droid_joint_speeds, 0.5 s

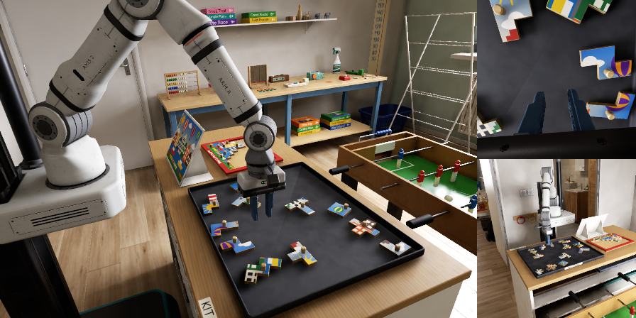R joints 32 42 107 0 31 60, 500 -273 74, 0 0 -100, -100 4 0, 28. Torso joints 552. Base. Camera 235 -860 536, 30 85 -42, 93 -36 -5

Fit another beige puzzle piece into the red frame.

[0.40, 0.15, -0.22, 0.00, 0.07, -0.23, 0.74, 0.000, 0.000, 0.000, 0.000]
